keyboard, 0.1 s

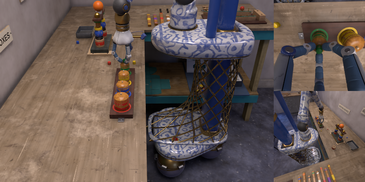R -70 586 1154, 0 100 0, -53 0 -85, 17, tips 0 -18 146, 14 8 145, -15 8 145. Base. Camera 1517, -1 55 83, 100 2 0

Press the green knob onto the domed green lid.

> z5
